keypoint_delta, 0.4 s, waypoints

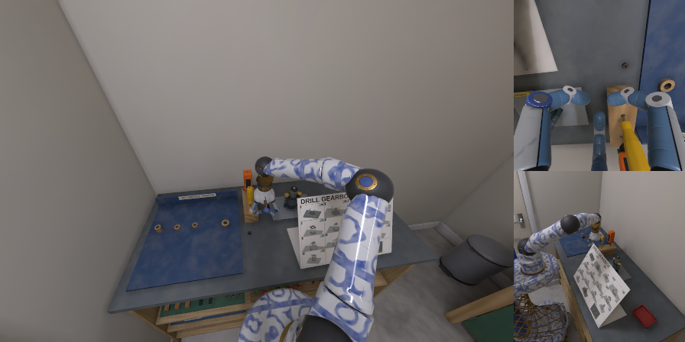R 32 620 504, 1 100 0, -89 1 45, 27, tips 0 -23 133, 18 11 133, -18 11 132. Base. Camera 753, 0 61 79, 100 0 0

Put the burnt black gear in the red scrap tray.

R465533484496499515502499485t500503500i497498499m503498498 B500499500
